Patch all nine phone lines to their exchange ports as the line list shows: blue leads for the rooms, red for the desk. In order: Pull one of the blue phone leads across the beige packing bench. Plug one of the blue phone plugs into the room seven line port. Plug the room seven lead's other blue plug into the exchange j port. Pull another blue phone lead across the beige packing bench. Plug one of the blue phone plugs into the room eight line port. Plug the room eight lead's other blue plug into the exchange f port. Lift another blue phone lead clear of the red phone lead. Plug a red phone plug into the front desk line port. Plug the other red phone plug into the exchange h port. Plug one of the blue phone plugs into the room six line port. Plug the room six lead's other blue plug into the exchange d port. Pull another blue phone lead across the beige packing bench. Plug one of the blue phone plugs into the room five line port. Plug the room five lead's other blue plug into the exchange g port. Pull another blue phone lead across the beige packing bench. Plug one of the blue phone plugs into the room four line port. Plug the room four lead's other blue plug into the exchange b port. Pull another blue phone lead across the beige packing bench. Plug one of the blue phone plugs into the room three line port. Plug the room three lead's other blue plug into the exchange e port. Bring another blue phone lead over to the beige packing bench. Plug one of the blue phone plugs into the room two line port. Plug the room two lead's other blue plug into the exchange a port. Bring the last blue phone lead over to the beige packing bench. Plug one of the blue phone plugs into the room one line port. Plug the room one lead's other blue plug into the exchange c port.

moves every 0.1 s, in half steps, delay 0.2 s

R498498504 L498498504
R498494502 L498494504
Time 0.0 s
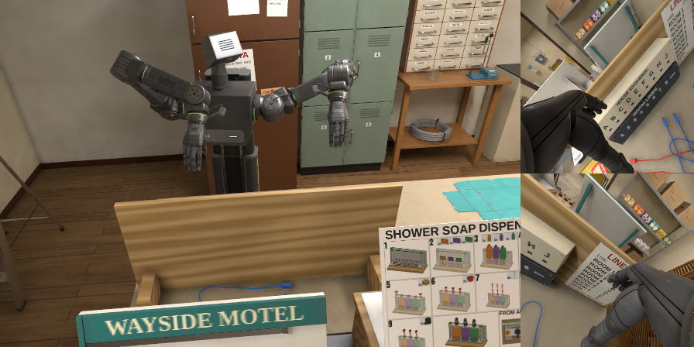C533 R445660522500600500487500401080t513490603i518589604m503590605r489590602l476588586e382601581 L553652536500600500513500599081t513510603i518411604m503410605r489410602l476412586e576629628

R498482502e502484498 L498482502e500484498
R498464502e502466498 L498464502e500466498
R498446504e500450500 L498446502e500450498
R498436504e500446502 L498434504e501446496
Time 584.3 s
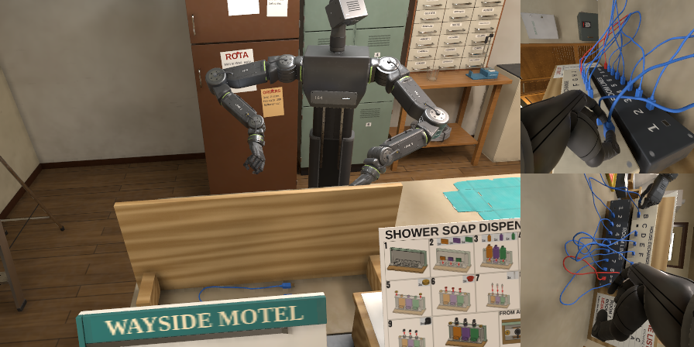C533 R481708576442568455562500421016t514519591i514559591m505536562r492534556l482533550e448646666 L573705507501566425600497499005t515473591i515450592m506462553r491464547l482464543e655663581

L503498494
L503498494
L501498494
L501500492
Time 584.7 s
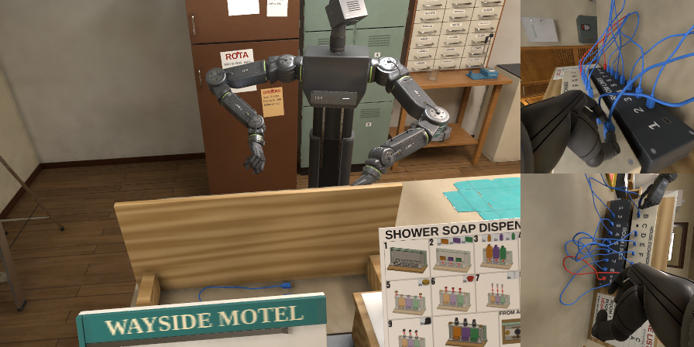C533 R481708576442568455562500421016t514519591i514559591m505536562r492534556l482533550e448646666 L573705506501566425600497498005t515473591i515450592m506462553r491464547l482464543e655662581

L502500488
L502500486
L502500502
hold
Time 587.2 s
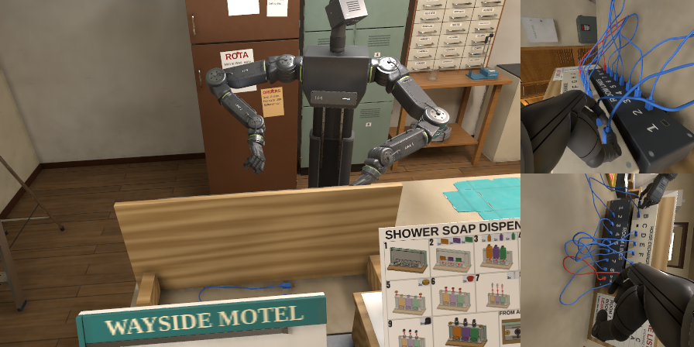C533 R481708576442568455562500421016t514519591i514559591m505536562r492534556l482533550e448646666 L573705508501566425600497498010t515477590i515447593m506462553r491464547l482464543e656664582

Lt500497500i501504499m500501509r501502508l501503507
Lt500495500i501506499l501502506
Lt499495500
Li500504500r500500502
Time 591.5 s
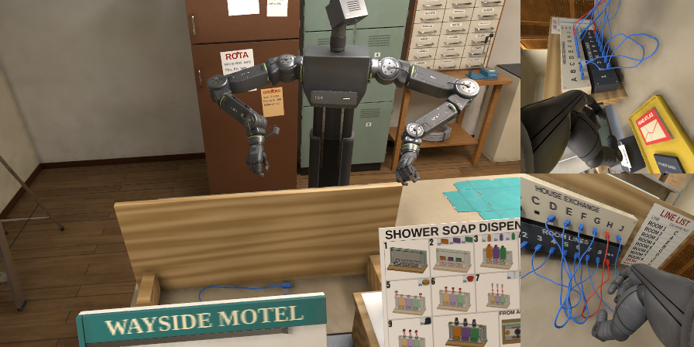C533 R496702562531594487462500407016t514519591i514559591m505536562r492534556l482533550e451650653 L631708544534568435588500547015t514480591i514441591m506464563r492467555l482467550e697651619

hold
hold
R499500504
R498500504
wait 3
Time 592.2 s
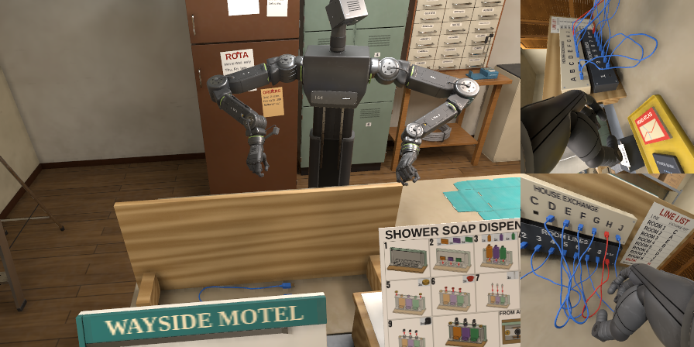C533 R496702562531594487462500407016t514519591i514559591m505536562r492534556l482533550e451650653 L631708544534568435588500547015t514480591i514441591m506464563r492467555l482467550e697651619

hold
L502498502 B500497501
B500493502
B500488503
B500483505
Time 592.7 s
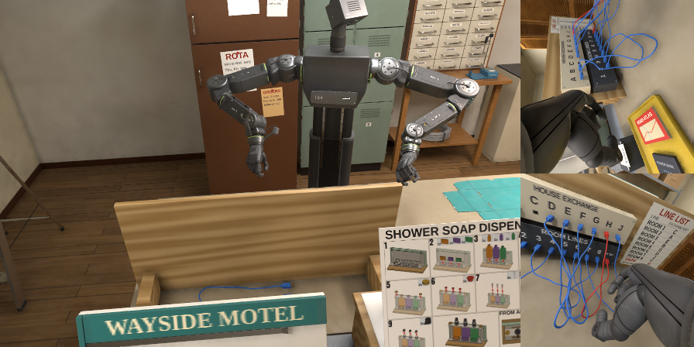C533 R496702562531594487463500407016t514519591i514559591m505536562r492534556l482533550e449650653 L631708544534568435588500547015t514480591i514441591m506464563r492467555l482467550e696651619

B499478507
B499473508
B500468509
B500463510
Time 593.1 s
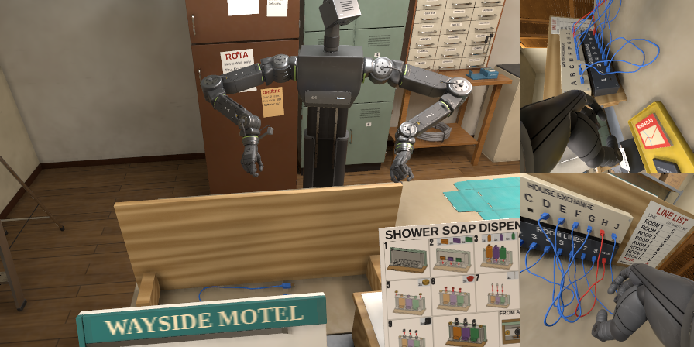C533 R489702563531594488464500407016t514519591i514559591m505536562r492534556l482533550e441650653 L624708548536568436587500549015t514480591i514441591m506464563r492467555l482467550e688651624

B499459512
B499455513
B500451514
B500447515
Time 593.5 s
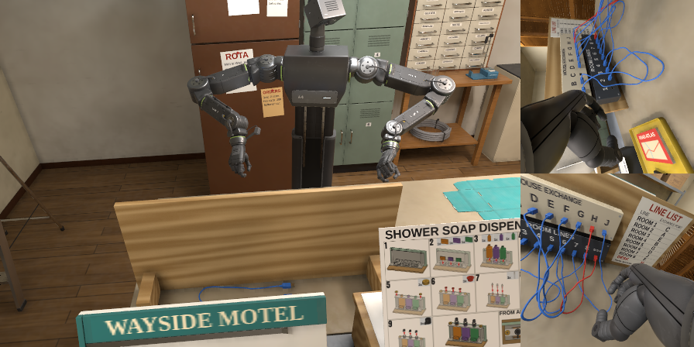C533 R476702563532594489468500405016t514519591i514559591m505536562r492534556l482533550e425650652 L612708553538568437586500552015t514480591i514441591m506464563r492467555l482467550e673651631

B500443517
B499440518
B499438518
B500435518
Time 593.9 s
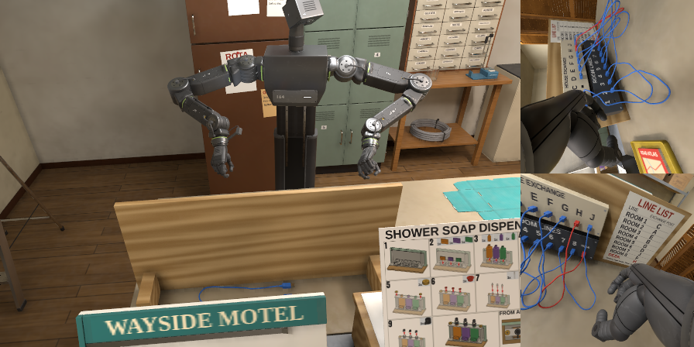C533 R458702563532594491472500404016t514519591i514559591m505536562r492534556l482533550e403650649 L594708559541568439583500556015t514480591i514441591m506464563r492467555l482467550e652651641

B500432519
B500430520
B500429521
B500428521
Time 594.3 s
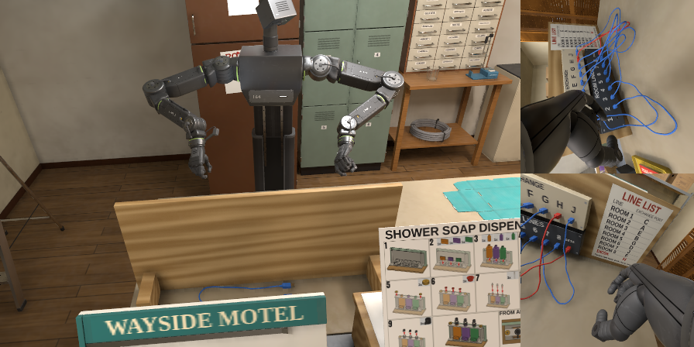C533 R436702562533594492478500403016t514519591i514559591m505536562r492534556l482533550e377650645 L573708566544568441580500560015t514480591i514441591m506464563r492467555l482467550e626651651

B500427521
B500426521
B500426522
B499426522
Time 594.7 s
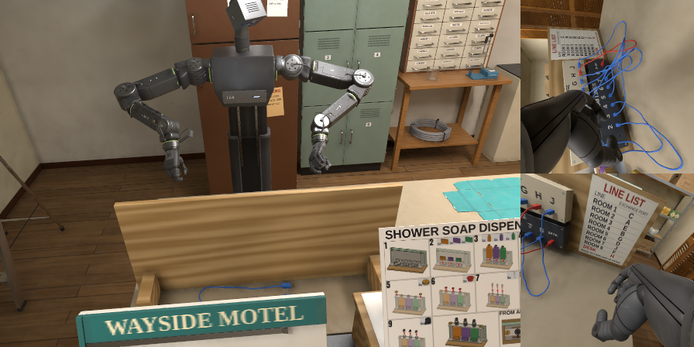C533 R413702560533594495484500401016t514519591i514559591m505536562r492534556l482533550e348650638 L549708572548568444576500565015t514480591i514441591m506464563r492467555l482467550e596651660

B499427521
B500428520
B500429520
B500430520
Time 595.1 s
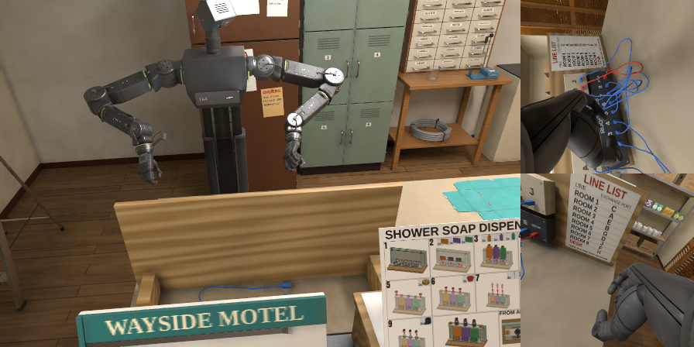C533 R390702556534594497490500400016t514519591i514559591m505536562r492534556l482533550e320650630 L524708577551568447571500570015t514480591i514441591m506464563r492467555l482467550e567651667

B500432520
B500434519
B499437518
B499440518
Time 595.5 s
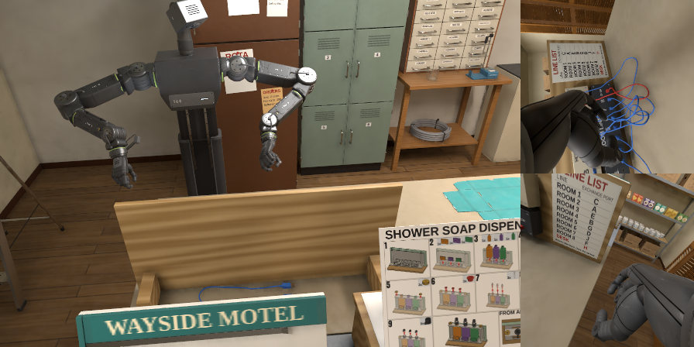C533 R368702550534594499496500400016t514519591i514559591m505536562r492534556l482533550e295650620 L501708579554568451567500574015t514480591i514441591m506464563r492467555l482467550e538651672

L502500502 B500443517
B500447515
B500451514
B500454513
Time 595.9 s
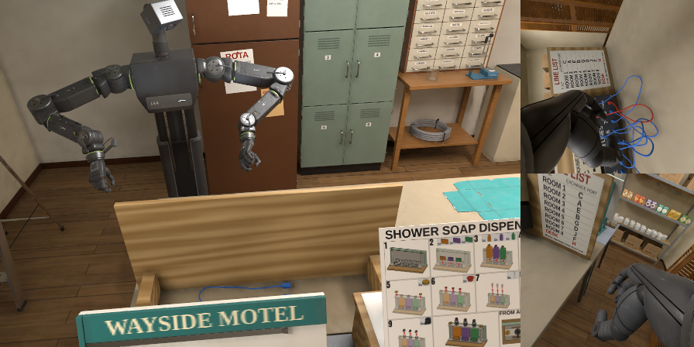C533 R351702545534594500501500400016t514519591i514559591m505536562r492534556l482533550e274650611 L482708581557568453563500577015t514480591i514441591m506464563r492467555l482467550e514651675

B500458512
B499463511
B499468510
B499472508
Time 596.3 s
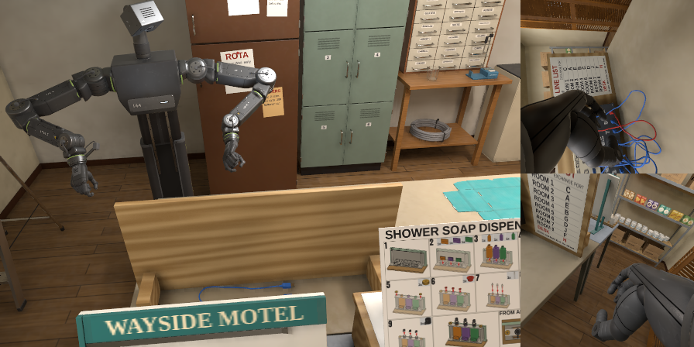C533 R338703541534594502505500400016t514519591i514559591m505536562r492534556l482533550e259650604 L468708581559568456560500580015t514480591i514441591m506464563r492467555l482467550e497651677

B500477506
B500482505
B500487504
B500492503
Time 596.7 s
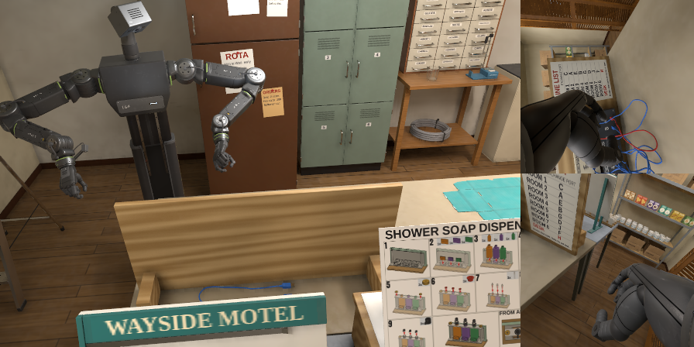C533 R330703538534594502507500400016t514519591i514559591m505536562r492534556l482533550e250650600 L460708581559568457559500581015t514480591i514441591m506464563r492467555l482467550e487651677

B500496502
B502495504
B506488509
B511480515
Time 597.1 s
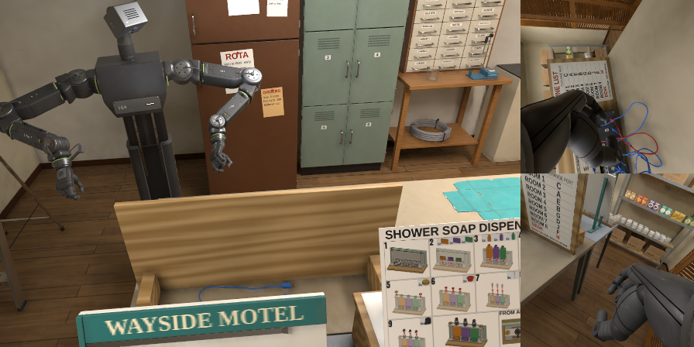C533 R330702537534594503508500400016t514519591i514559591m505536562r492534556l482533550e248650598 L459708581560568457558500581015t514480591i514441591m506464563r492467555l482467550e484651677

B515472521
B519465527
B522458533
B525452538
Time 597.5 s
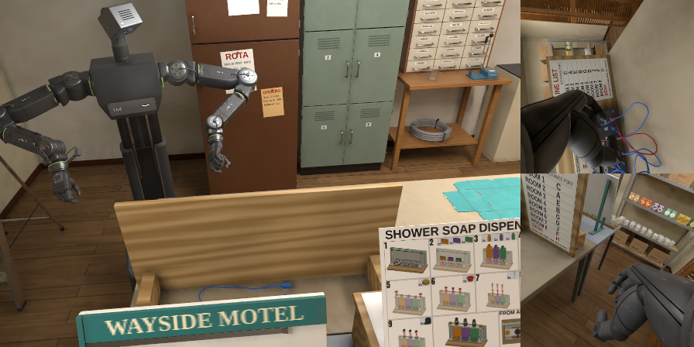C533 R329702527533594505514500401016t514519591i514559591m505536562r492534556l482533550e244650583 L455708579562568461553500585015t514480591i514441591m506464563r492467555l482467550e475651676

B528447541
B531444544
B533441546
R498500500 B534439548
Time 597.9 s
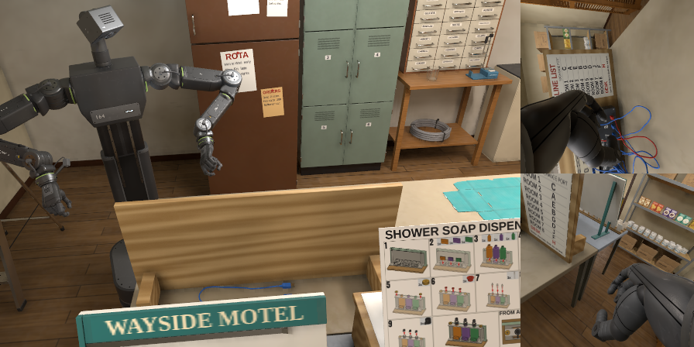C533 R329702508533594508525500403016t514519591i514559591m505536562r492534556l482533550e238650553 L448708575566568469543500590015t514480591i514441591m506464563r492467555l482467550e456651673

B534438549
B534438549
B533440547
B532442545
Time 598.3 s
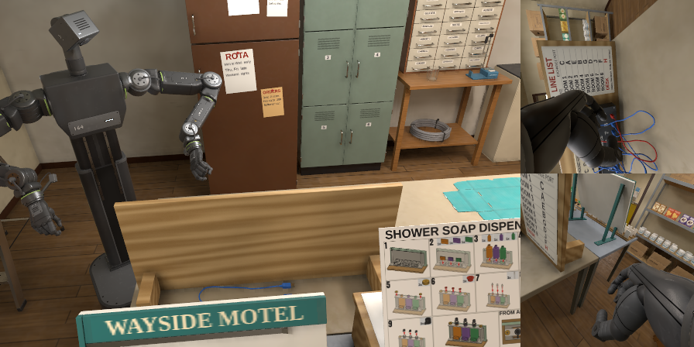C533 R332702484531594513539500408016t514519591i514559591m505536562r492534556l482533550e235650516 L440708567570568479529500596015t514480591i514441591m506464563r492467555l482467550e433651667

B530446543
B527450540
B524456535
B521462530
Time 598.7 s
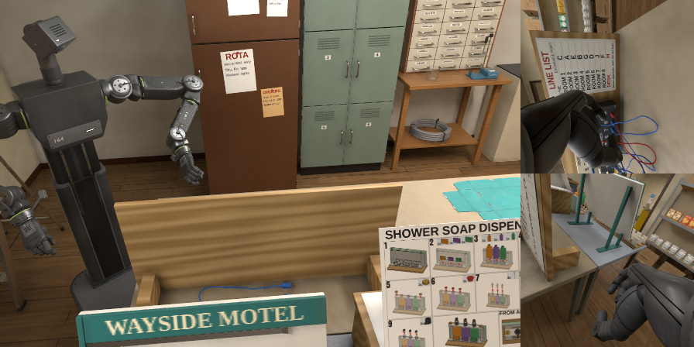C533 R337703464529594517551500414016t514519591i514559591m505536562r492534556l482533550e238650484 L434708560573568488516500599015t514480591i514441591m506464563r492467555l482467550e415651659

B517469524
B512476518
B508484512
B504492507
